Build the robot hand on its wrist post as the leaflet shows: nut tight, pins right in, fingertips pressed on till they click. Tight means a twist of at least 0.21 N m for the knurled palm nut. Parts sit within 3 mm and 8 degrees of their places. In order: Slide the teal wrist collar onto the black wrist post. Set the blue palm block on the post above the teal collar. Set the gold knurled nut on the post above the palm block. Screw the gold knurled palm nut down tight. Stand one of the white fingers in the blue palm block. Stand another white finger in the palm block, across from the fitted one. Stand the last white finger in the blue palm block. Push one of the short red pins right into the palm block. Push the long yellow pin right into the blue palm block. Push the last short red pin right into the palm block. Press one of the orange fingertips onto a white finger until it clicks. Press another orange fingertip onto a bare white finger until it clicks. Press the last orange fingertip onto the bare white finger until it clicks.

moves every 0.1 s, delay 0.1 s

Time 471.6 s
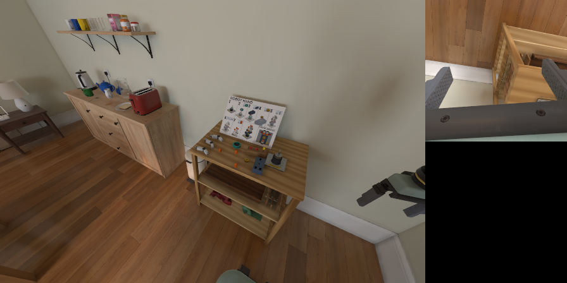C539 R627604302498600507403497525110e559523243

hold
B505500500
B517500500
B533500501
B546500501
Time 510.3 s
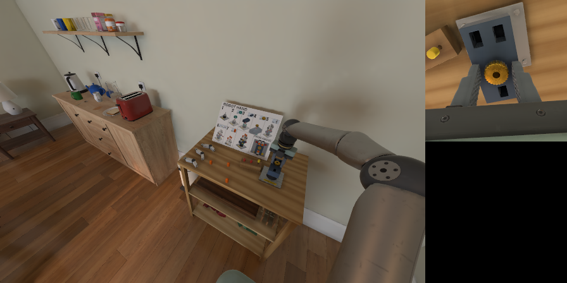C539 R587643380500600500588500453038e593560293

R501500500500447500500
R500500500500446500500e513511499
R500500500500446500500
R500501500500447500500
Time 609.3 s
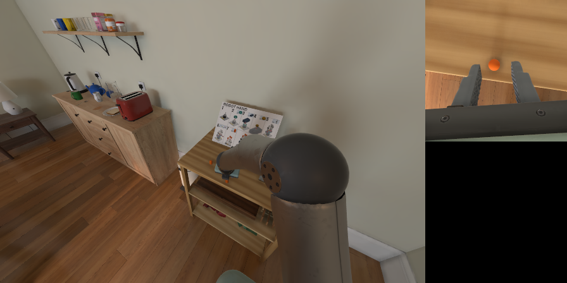C539 R521654370514590541595500468036e529538284

hold
R501509502
R502519504
R502524506
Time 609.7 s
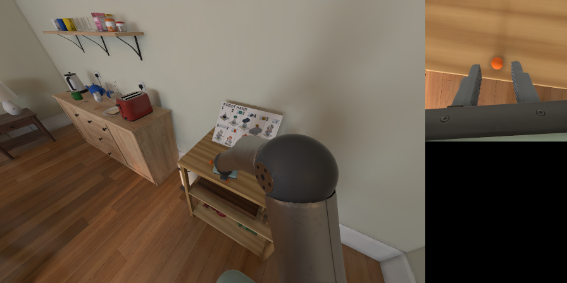C539 R520656371514590541595500468036e528539285

R502525505
R502522504
R501517504
R501509503
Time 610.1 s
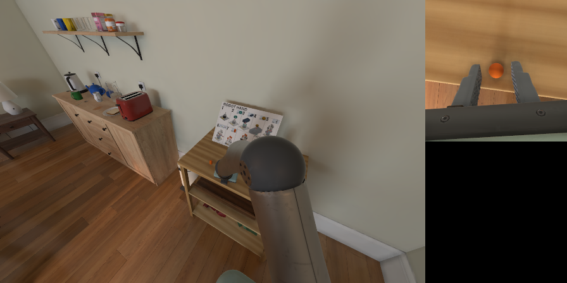C539 R521667373514590541595500468036e524545291

hold
hold
R499500500500500500464
hold
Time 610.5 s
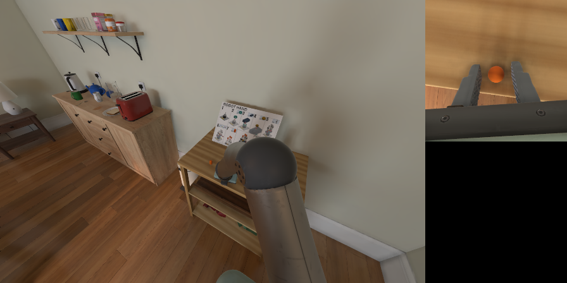C539 R521669374514590541595500468025e523546293

hold
hold
hold
hold
R500490500
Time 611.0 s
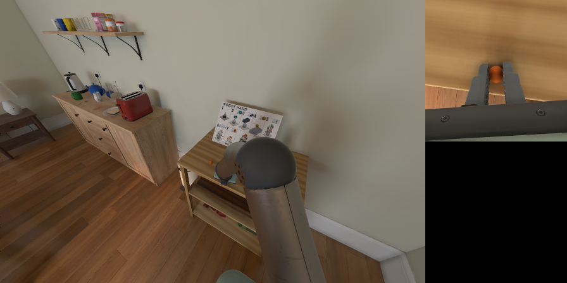C539 R521669374514590541595500468016e523546293

R501479500
R507471502500497500500
R513465504499493500500
R524457507498489500500
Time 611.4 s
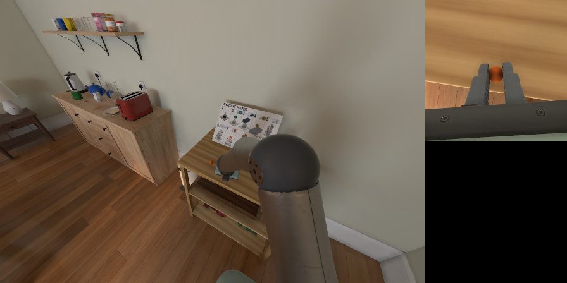C539 R524657374512590542596499473016e532540288

R533452509498485501500
R538451510498483501500
R541452510498483501500
R544455510498483500500
